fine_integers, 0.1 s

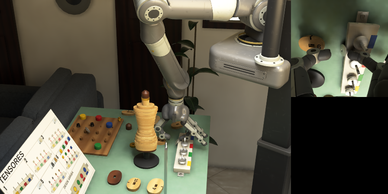R 321 114 28, 0 -1 -100, -87 -49 0, 36, tips 0 -31 158, 30 125 157, 0 28 160, -30 124 157. Base. Camera -520 1336 981, 56 -69 -45, -78 -63 -1
32075,11396,2778,27110,-15832,106,3598,0,-3093,15779,3034,12484,15691,0,2835,16017,-3034,12449,15697,0,0,0

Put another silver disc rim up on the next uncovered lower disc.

32605,11692,2754,27110,-15839,108,3606,0,-3141,15789,3034,12430,15727,0,2826,16005,-3034,12459,15687,-17,2,0
